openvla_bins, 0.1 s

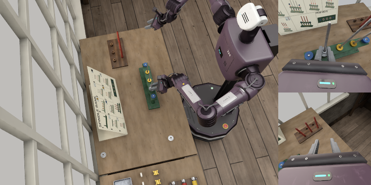R 60 -463 1844, -64 6 77, 36 -86 37, 39. L 82 -34 1758, -69 20 70, 14 -91 40, 15. Base. Camera 1744, -2 -40 -92

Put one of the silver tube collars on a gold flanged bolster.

121 136 128 128 128 128 90 128 128 128 128 128 128 82 128 128 128
